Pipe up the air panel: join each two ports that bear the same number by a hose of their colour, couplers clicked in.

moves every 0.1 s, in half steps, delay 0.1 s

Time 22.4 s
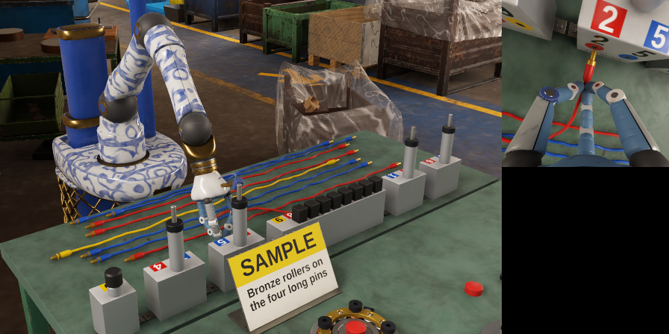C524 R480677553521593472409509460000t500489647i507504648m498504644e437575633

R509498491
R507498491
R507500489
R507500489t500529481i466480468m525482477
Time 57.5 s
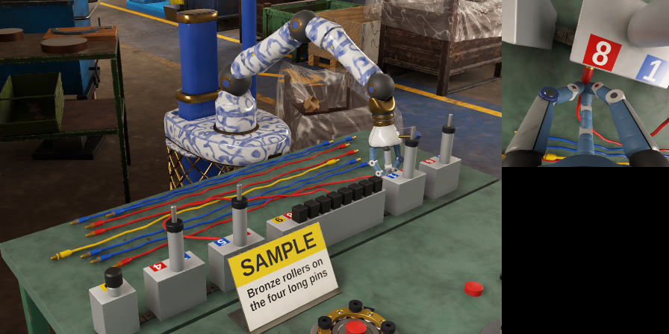C524 R593677632513598484409505459000t500490646i505503648m496504644e539586702

R499498504
hold
hold
Rt500540465i457475440m538476450
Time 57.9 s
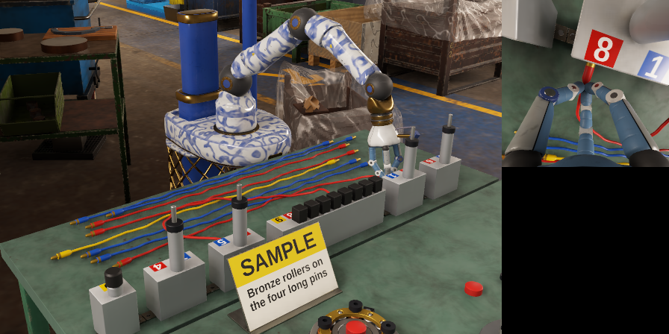C524 R592677632513598483409505459000t500490646i505503648m496504644e538584703

Rt500527480i469481466m527483473
Rt500504495i495497492m502497496
Rt500491500i511506499m488505503
Rt500490501i513507500m485506504
Rt500490502i512507501m484507505
Rt500496501i506503501m487506503
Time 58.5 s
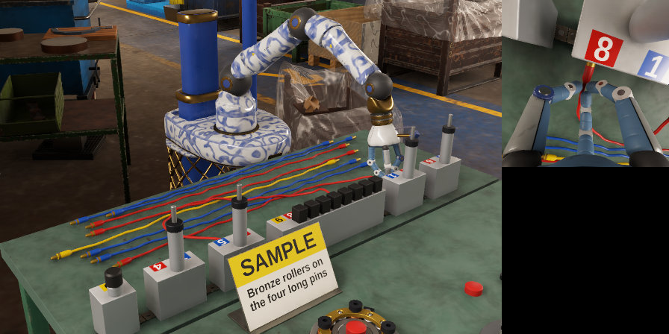C524 R592676632513598483409505459012t500483646i512507646m490507645e538584703

Rt500499500i501501500m491504501
Rt500501500m494502501
R498498500
R498488502t500501500m499500500
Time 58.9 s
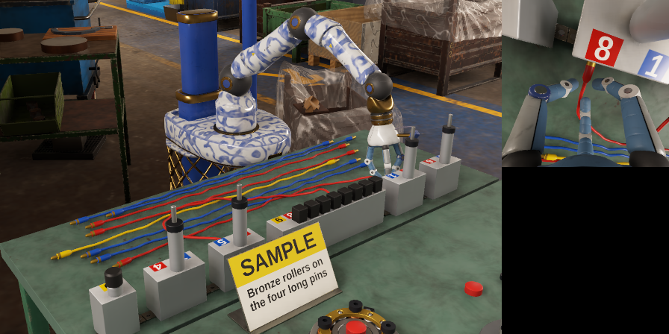C524 R592676633513598483409505459028t500479647i518510646m478513647e538584703

R495466505m501499500
R490444514500502500500m504498499
R480428527500510502500m505497499
R467426537498518502500
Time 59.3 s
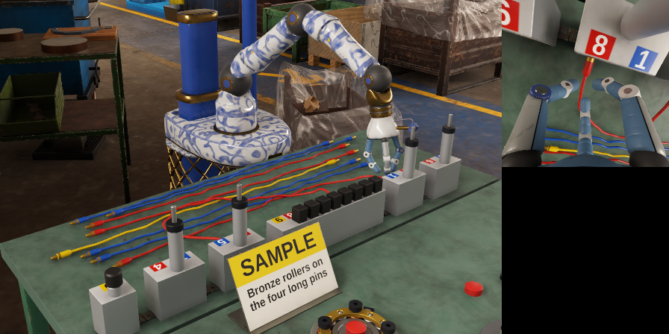C524 R591670634514598483409506459027t500480647i517510646m478512647e536580705

R452442543498526500500m503499500
R438460535500532500500
R425482511500534502500
R417500486499534504500
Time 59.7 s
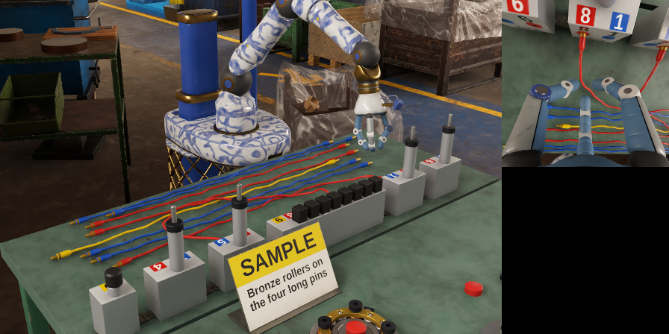C524 R583657641511597480404505474024t500480647i517510646m482510647e528569716

R419510469500534502500
R420514463500536502500
R419516459498536502500
R421516459498534502500
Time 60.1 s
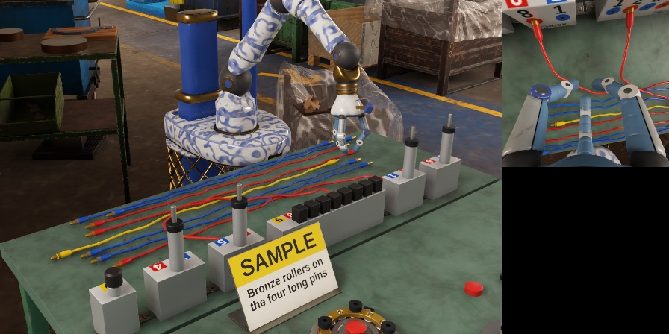C524 R563658637503597478400504503024t500480647i517510646m483510647e524567717

R423516458498532502500
R423516458499534504500
R421516459499534504500
R421516459500534502500
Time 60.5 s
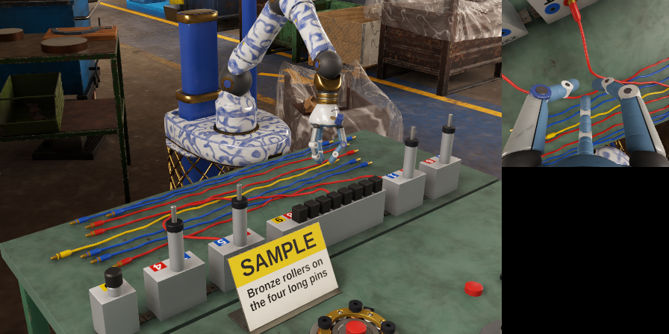C524 R545662627496597477404503529024t500480647i517510646m483510647e524568713

R423516458500534502500
R423516458498534502500
R424516460498532502500
R422516461498532502500
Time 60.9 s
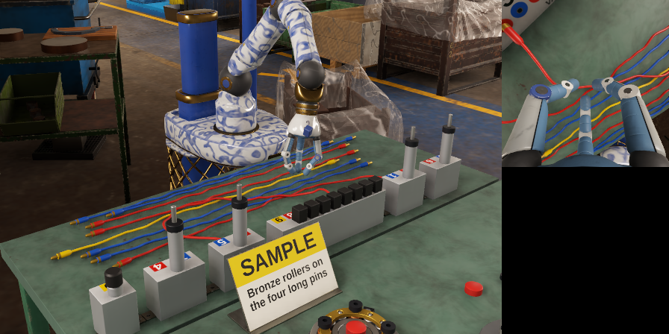C524 R528665618488597479415501553024t500480647i517510646m483510647e524572705

R421516459498534502500
R426516460498532502500e489526453
R432514463500530502500
R445510471500522502500
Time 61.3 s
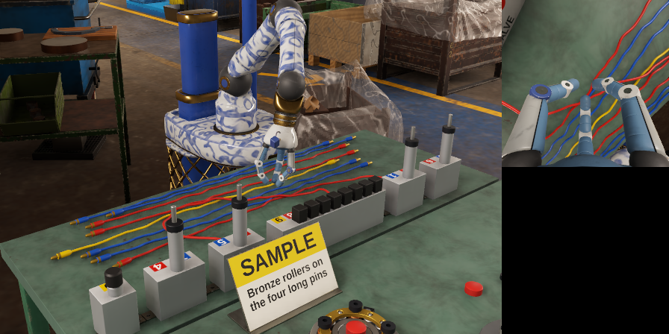C524 R511669609482597482431500573024t500480647i517510646m483510647e523577696

R474506486498510500500
R493502497498504500500
hold
hold
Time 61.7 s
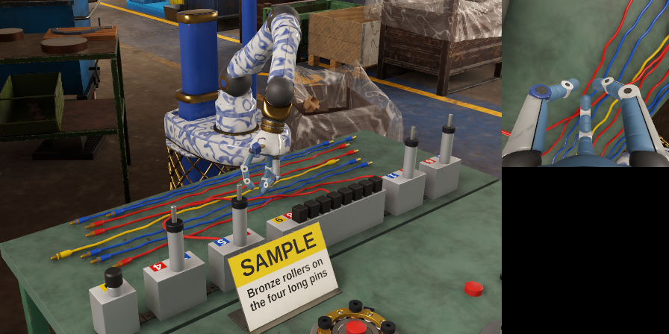C524 R503671606480597484440500580024t500480647i517510646m483510647e522581691

B500499500
B500493500
B500485500
B500476500
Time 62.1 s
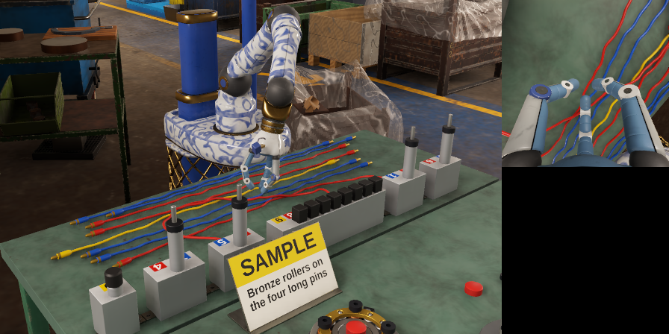C524 R503671605479597484440500580024t500480647i517510646m483510647e521581690

B500468501
B500461501
B500455501
B500450501
